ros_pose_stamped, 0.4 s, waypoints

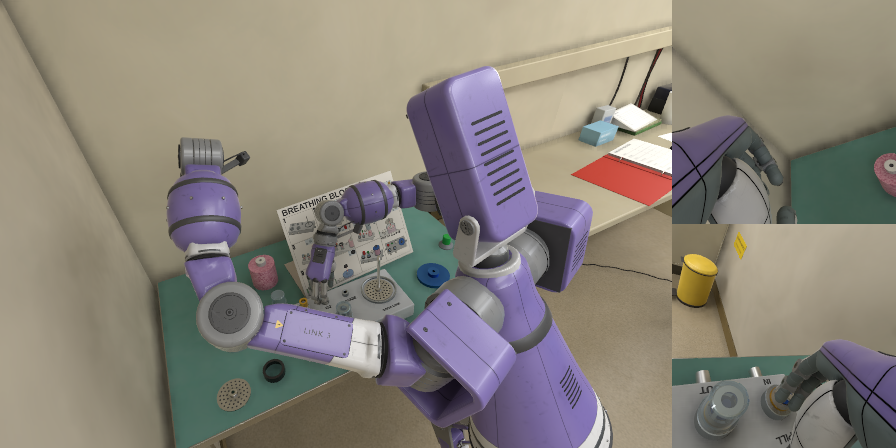R 441 72 134, 0 0 -100, -43 90 0, 48, tips 15 16 125, 24 78 126, 6 79 125, -10 40 66. L 598 262 424, 1 0 -100, -100 0 -1, 12, tips 17 -28 106, 17 -66 108, 6 -43 74, -10 -41 66. Base. Camera -111 515 910, 59 -53 -61, -71 -71 -7
right_pose: {position: {x: 0.4413, y: 0.0724, z: 0.1345}, orientation: {x: 0.220, y: -0.975, z: 0.000, w: 0.001}}
right_gripper: {position: 0.0481}
right_thumb: {thumb_x: 0.0151, thumb_y: 0.0155, thumb_z: 0.1245}
right_index: {index_x: 0.0240, index_y: 0.0785, index_z: 0.1255}
right_middle: {middle_x: 0.0062, middle_y: 0.0788, middle_z: 0.1251}
right_ring: {ring_x: -0.0099, ring_y: 0.0401, ring_z: 0.0661}
left_pose: {position: {x: 0.5982, y: 0.2623, z: 0.4235}, orientation: {x: -0.706, y: 0.709, z: -0.003, w: 0.002}}
left_gripper: {position: 0.0123}
left_thumb: {thumb_x: 0.0174, thumb_y: -0.0275, thumb_z: 0.1061}
left_index: {index_x: 0.0172, index_y: -0.0665, index_z: 0.1082}
left_middle: {middle_x: 0.0064, middle_y: -0.0432, middle_z: 0.0741}
left_ring: {ring_x: -0.0100, ring_y: -0.0405, ring_z: 0.0656}
base: {forward: 0.0000, left: 0.0000, turn_left: 0.000}

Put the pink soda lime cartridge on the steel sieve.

right_pose: {position: {x: 0.4420, y: 0.0728, z: 0.1332}, orientation: {x: 0.220, y: -0.975, z: 0.000, w: 0.002}}
right_gripper: {position: 0.0479}
right_thumb: {thumb_x: 0.0153, thumb_y: 0.0152, thumb_z: 0.1246}
right_index: {index_x: 0.0235, index_y: 0.0775, index_z: 0.1250}
right_middle: {middle_x: 0.0063, middle_y: 0.0783, middle_z: 0.1246}
right_ring: {ring_x: -0.0099, ring_y: 0.0401, ring_z: 0.0667}
left_pose: {position: {x: 0.5991, y: 0.2627, z: 0.4229}, orientation: {x: -0.706, y: 0.709, z: -0.002, w: 0.001}}
left_thumb: {thumb_x: 0.0175, thumb_y: -0.0261, thumb_z: 0.1070}
left_index: {index_x: 0.0177, index_y: -0.0658, index_z: 0.1081}
left_middle: {middle_x: 0.0063, middle_y: -0.0436, middle_z: 0.0734}
left_ring: {ring_x: -0.0100, ring_y: -0.0404, ring_z: 0.0651}
base: {forward: 0.0958, left: -0.0340, turn_left: 0.131}
